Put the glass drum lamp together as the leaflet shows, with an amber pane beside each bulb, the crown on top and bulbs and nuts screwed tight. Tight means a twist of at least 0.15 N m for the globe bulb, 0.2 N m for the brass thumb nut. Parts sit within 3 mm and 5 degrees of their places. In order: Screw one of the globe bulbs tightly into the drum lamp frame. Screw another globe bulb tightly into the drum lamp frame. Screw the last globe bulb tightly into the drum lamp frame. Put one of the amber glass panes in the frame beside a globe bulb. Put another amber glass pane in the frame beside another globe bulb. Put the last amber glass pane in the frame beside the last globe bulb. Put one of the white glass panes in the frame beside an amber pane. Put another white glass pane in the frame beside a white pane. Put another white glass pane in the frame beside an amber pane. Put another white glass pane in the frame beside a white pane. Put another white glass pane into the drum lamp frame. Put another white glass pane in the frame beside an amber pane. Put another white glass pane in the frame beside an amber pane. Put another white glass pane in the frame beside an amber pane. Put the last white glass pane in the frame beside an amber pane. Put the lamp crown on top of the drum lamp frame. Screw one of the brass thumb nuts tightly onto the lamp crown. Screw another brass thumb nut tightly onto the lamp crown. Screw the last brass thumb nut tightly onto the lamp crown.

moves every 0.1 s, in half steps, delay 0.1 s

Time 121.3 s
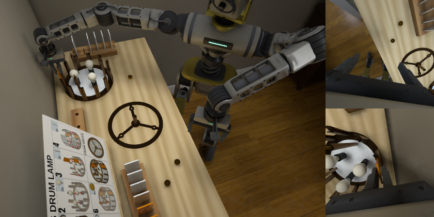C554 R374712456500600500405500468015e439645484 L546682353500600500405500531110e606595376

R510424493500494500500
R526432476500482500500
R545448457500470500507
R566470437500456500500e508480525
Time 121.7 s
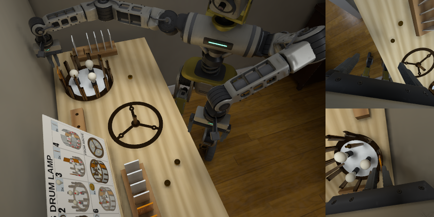C554 R376697454500600500408500462015e440640488 L546682353500600500405500531110e606595376

R581488426500446500500e508490521
R586498419500442500500e503496508
R588502419500442498500
R588502417500442498500
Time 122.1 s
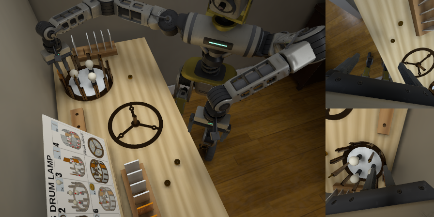C554 R392693439499600500428499431022e442637492 L546682353500600500405500531110e606595376

R588502417500442498500
R588500417500442498500
R586500417500442500500
R586500417500442500500
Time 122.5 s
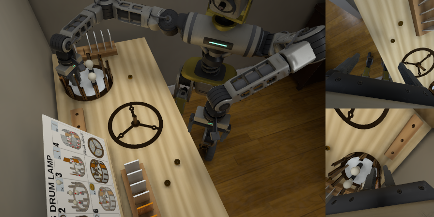C554 R411693421500600500464500407022e440641487 L546682353500600500405500531110e606595376

R586500419500442498500
R581500426500446498500
R571500433498452500500
R558500444498460500500
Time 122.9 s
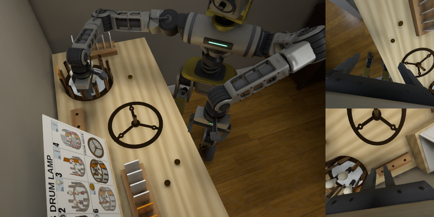C554 R430693404500600500507500400022e438649474 L546682353500600500405500531110e606595376

R547500456500470500500
R532502472500480500500
R519502483500488500500
hold
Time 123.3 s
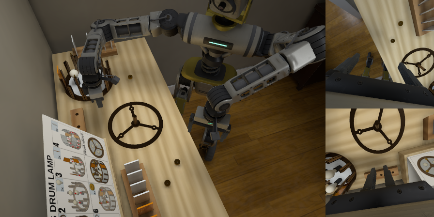C554 R440693394499600500530500405022e438654464 L546682353500600500405500531110e606595376

R502500498500498498500
hold
hold
B500500501
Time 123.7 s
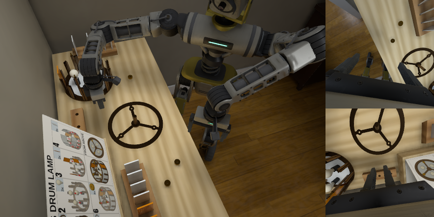C554 R441693393500600500533500406022e438655463 L546682353500600500405500531110e606595376

B500500507
B500500518
B500500531
R502500498 L502500500 B500500543
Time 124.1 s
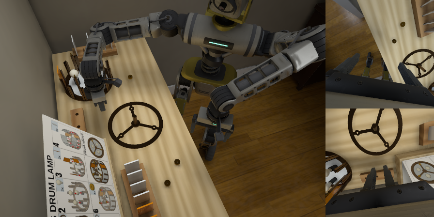C554 R444693388500600500536500407022e438655460 L550682352500600500404500527110e608595377

L502500500 B500500553
R502500498 B500500562
L502500500 B500500569
B500500573
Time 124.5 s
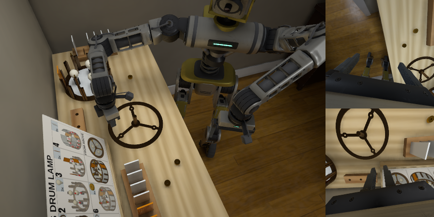C554 R458693368500600500551500414022e440655440 L568682351500600500401500511110e621595384

L502500500 B500500575
B500500576
B500500574
B500500570
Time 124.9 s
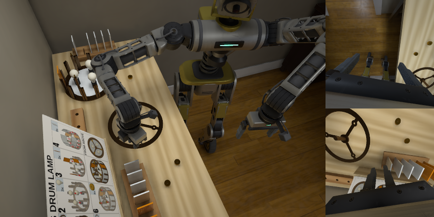C554 R482693345500600500569500428022e448655411 L594682354500600500401500488110e637595398

B500500563
B500500554
B500500543
L498500498 B500500532
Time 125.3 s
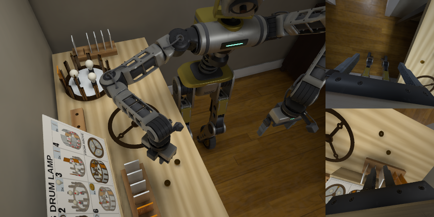C554 R504693332500600500581500442022e460655389 L613682360500600500405500470110e648595412

R498500500 B500500520
B501500508
R496500502 L498500500 B508500501
B521500499
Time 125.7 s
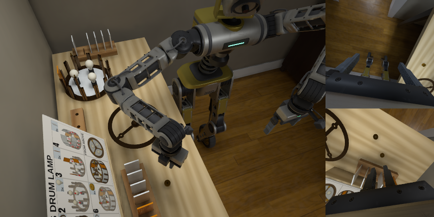C554 R511693329500600500584500446022e465655382 L618682362500600500406500465110e651595418

B536500499
R504504494 B548500500
B556500500
B560500500
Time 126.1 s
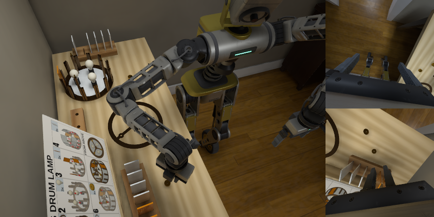C554 R516693313500600500584500446022e470655370 L623682346500600500406500466110e656595404

B561500500
B558500500
B551500500
L498498502 B541500500
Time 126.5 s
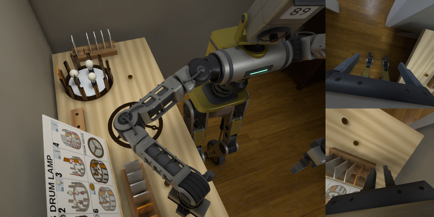C554 R525694288500600500584500446022e479655345 L632682321500600500406500466110e665595380

B528500500
B514500500
B503500496
B498500486
